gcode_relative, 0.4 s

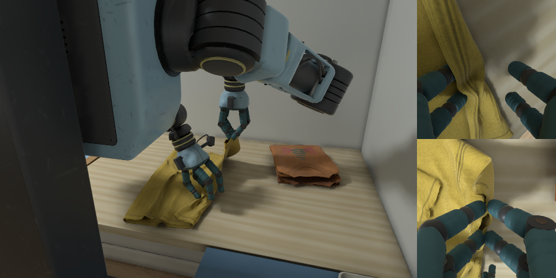R 497 -160 135, 0 0 -100, -4 -100 0, 0, tips 18 -7 132, 19 8 132, -19 4 131, -19 -7 133. L 318 -131 34, -7 -45 -89, -48 -77 43, 41, tips 19 29 131, 19 -29 131, -19 -29 131, -19 29 131. Base. Camera -339 -333 465, 89 27 -38, 28 -96 -2

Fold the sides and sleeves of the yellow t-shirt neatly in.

T2 G91 G1 X-1.5 Y0.6 Z3.2 A-2.7 B-4.9 C-1.0 S41.1
